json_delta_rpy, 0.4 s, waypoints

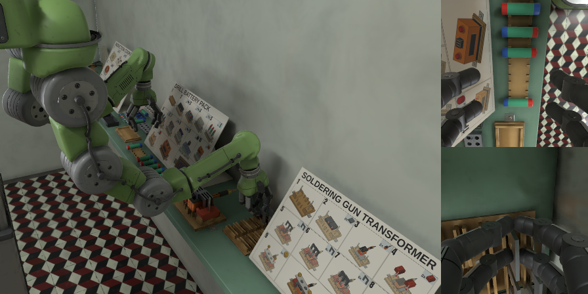R 608 -158 56, 28 0 -96, 96 0 28, 0, tips 19 -6 146, 18 7 146, -18 8 147, -18 -8 147. L 442 369 154, 0 0 -100, -100 1 0, 66, tips 18 41 146, 18 -41 146, -18 -41 146, -18 41 147. Base. Camera -44 -915 787, 49 74 -47, 85 -52 6

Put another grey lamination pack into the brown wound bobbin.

{"right": {"position": {"x": 2.7, "y": -0.1, "z": 15.0}, "rotation": {"roll": 0.1, "pitch": 18.2, "yaw": 0.0}, "thumb": {"thumb_x": 0.0, "thumb_y": 2.1, "thumb_z": -1.1}, "index": {"index_x": 0.0, "index_y": -3.2, "index_z": -0.7}, "middle": {"middle_x": 0.0, "middle_y": -6.2, "middle_z": -2.6}, "ring": {"ring_x": 0.0, "ring_y": 6.4, "ring_z": -2.6}}, "left": {"position": {"x": 0.6, "y": 0.0, "z": -0.3}, "grip": 0.53, "thumb": {"thumb_x": 0.0, "thumb_y": -0.1, "thumb_z": 0.0}, "index": {"index_x": 0.0, "index_y": -0.7, "index_z": 0.0}, "middle": {"middle_x": 0.0, "middle_y": -0.3, "middle_z": 0.0}, "ring": {"ring_x": 0.0, "ring_y": 0.3, "ring_z": 0.0}}}
